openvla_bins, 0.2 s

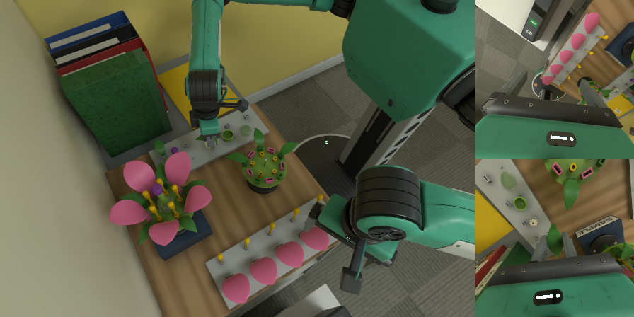R -80 -60 872, -2 50 87, 19 85 -49, 30. L 183 155 552, 1 49 87, -82 -50 29, 110. Base. Camera 1716, -1 -50 -87

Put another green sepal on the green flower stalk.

160 149 111 127 89 61 0 128 128 128 128 128 128 255 128 128 128
